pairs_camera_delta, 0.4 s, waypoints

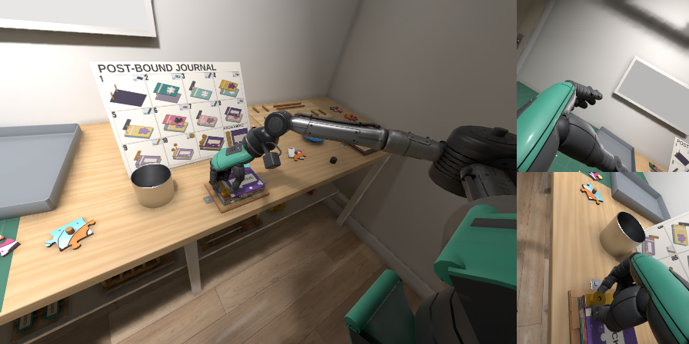R -85 45 528, -14 76 63, -99 -9 -10, 8, tips 14 31 124, 16 63 125, 6 45 69, -10 42 62, -21 40 56. L -487 137 -32, 14 -51 85, 82 54 19, 96, tips 15 12 123, 21 -106 124, 4 -106 125, -13 -107 122, -28 -104 102. Base. Head -37 29. Camera 440, 15 -75 -64

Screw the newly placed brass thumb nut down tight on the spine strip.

R: position x=+0 y=+0 z=+0 rotation rx=+0.0 ry=+0.1 rz=+0.0 grip=+5 thumb thumb_x=-8 thumb_y=-2 thumb_z=+0 index index_x=+7 index_y=+3 index_z=+0 middle middle_x=+0 middle_y=+0 middle_z=-1 ring ring_x=+0 ring_y=+0 ring_z=+0 little little_x=+0 little_y=+0 little_z=+0 | L: position x=+0 y=+0 z=+0 | base forward=+0 left=+0 turn_left=+0.0
